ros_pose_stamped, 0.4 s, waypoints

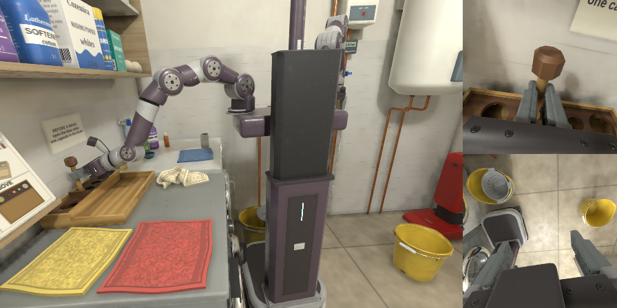R 322 -432 207, 0 0 -100, 0 -100 0, 94. L -109 815 123, 11 94 -32, 99 -11 1, 14. Base. Camera -848 352 416, 93 -12 -34, -14 -99 -4
right_pose: {position: {x: 0.3218, y: -0.4318, z: 0.2067}, orientation: {x: -1.000, y: 0.000, z: 0.001, w: 0.000}}
right_gripper: {position: 0.0940}
left_pose: {position: {x: -0.1090, y: 0.8148, z: 0.1232}, orientation: {x: -0.603, y: -0.542, z: -0.439, w: 0.386}}
left_gripper: {position: 0.0137}
base: {forward: 0.0000, left: 0.0000, turn_left: 0.000}

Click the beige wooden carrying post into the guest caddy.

right_pose: {position: {x: 0.3218, y: -0.4324, z: 0.2065}, orientation: {x: -1.000, y: 0.000, z: 0.001, w: 0.000}}
left_pose: {position: {x: -0.1096, y: 0.8144, z: 0.1091}, orientation: {x: -0.604, y: -0.541, z: -0.436, w: 0.389}}
left_gripper: {position: 0.0000}
base: {forward: -0.0001, left: 0.0000, turn_left: 0.000}
